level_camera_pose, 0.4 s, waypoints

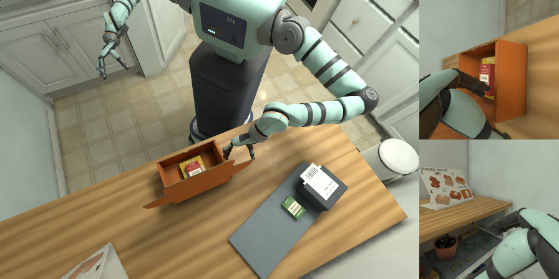R -382 671 583, 37 67 -64, -72 -24 -66, 81, tips 13 -10 103, 18 89 104, 3 90 105. L 110 698 228, 6 88 -48, 99 -12 -10, 80, tips 13 7 104, 18 -85 105, 4 -85 105. Base. Camera 1662, 0 92 39, 100 0 0
R404668396537567436428476434081t500500500i500500500m500500500 L528675307506588452599488490080t500500500i500500500m500500500 B500500500

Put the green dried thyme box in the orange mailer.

R404668396537567435428476434081 L549677304506588454599487489080t500501500m500500501 B500500499
